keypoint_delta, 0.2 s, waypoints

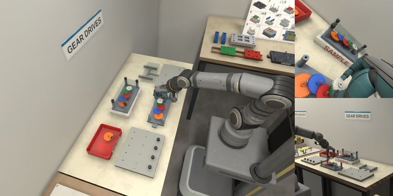R 56 709 604, 0 100 0, -84 0 54, 14, tips 13 19 104, 13 55 105, 6 37 53. Base. Camera 791, -1 75 66, 100 1 0

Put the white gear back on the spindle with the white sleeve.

R518511532489501507512501492t501517495i502485495m500500500 B500500500
